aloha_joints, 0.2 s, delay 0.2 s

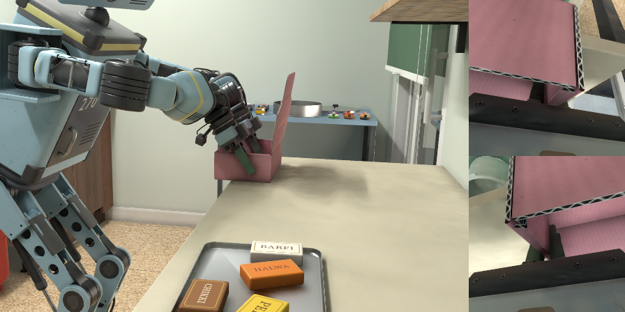R joints 112 30 -98 104 48 -75 84, 589 -107 856, 56 0 -83, 1 100 0, 9. L joints 100 32 -84 104 44 -80 73, 585 118 843, 52 -1 -85, 2 100 0, 9. Torso joints 386. Base. Camera 799 -1396 1168, -19 96 -21, 98 20 2
[1.748, 0.555, -1.463, 1.816, 0.769, -1.400, 1.273, 0.08, 1.963, 0.520, -1.706, 1.819, 0.842, -1.302, 1.458, 0.08, 0.386, 0.000, 0.000, 0.000]

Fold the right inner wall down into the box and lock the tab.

[1.739, 0.557, -1.469, 1.799, 0.777, -1.380, 1.253, 0.01, 1.918, 0.509, -1.721, 1.771, 0.799, -1.260, 1.455, 0.08, 0.385, 0.000, 0.000, 0.000]
